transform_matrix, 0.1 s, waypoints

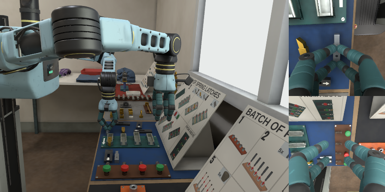R 508 -195 190, 0 0 -100, 0 -100 0, 29, tips 19 -23 131, 19 23 131, -19 23 131, -19 -23 131. L 321 116 26, 0 0 -100, -100 5 0, 0, tips 19 7 130, 19 -8 130, -19 -8 130, -19 7 131. Base. Camera 371 -888 419, 11 97 -24, 99 -10 4
right matrix: 1.000 -0.001 -0.005 0.508 -0.001 -1.000 0.000 -0.195 -0.005 0.000 -1.000 0.190; gripper: 0.029; thumb: 0.019 -0.023 0.131; index: 0.019 0.023 0.131; middle: -0.019 0.023 0.131; ring: -0.019 -0.023 0.131
left matrix: -0.052 -0.999 -0.002 0.321 -0.999 0.052 -0.002 0.116 0.002 0.001 -1.000 0.026; gripper: 0.000; thumb: 0.019 0.007 0.130; index: 0.019 -0.008 0.130; middle: -0.019 -0.008 0.130; ring: -0.019 0.007 0.131
base: 0.000 0.000 0.000

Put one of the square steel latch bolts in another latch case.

right matrix: 1.000 0.007 -0.005 0.508 0.007 -1.000 0.001 -0.195 -0.005 -0.001 -1.000 0.189; gripper: 0.028; thumb: 0.019 -0.022 0.131; index: 0.019 0.022 0.131; middle: -0.019 0.022 0.131; ring: -0.019 -0.022 0.131
left matrix: -0.044 -0.999 -0.001 0.321 -0.999 0.044 -0.001 0.116 0.001 0.001 -1.000 0.036; thumb: 0.019 -0.001 0.127; index: 0.019 0.005 0.125; middle: -0.019 0.004 0.125; ring: -0.019 -0.007 0.124
base: 0.001 -0.001 -0.001
